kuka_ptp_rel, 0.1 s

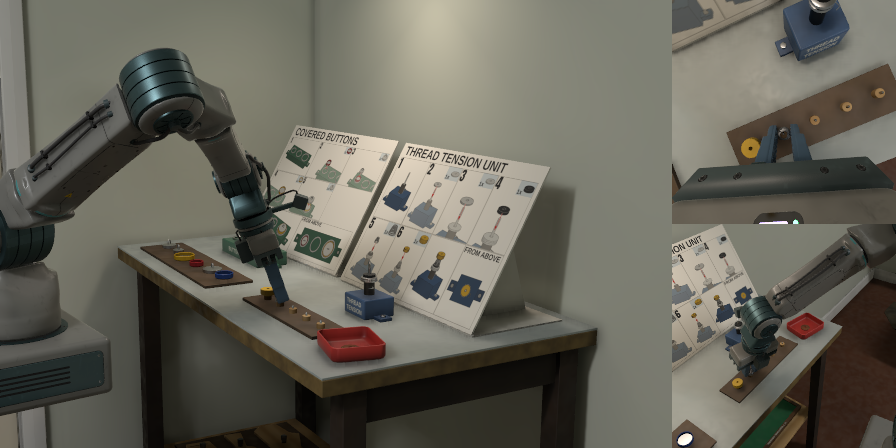R joints 72 53 80 129 -86 56 -96, 495 -100 29, 30 -13 -95, -42 -91 -1, 18. Torso joints 425. Camera -390 -1490 469, 58 80 -19, 81 -59 0

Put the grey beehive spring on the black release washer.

PTP_REL {A1 0.81, A2 -0.37, A3 1.64, A4 -0.40, A5 1.59, A6 0.81, A7 -1.22}
GRIP(15.6)
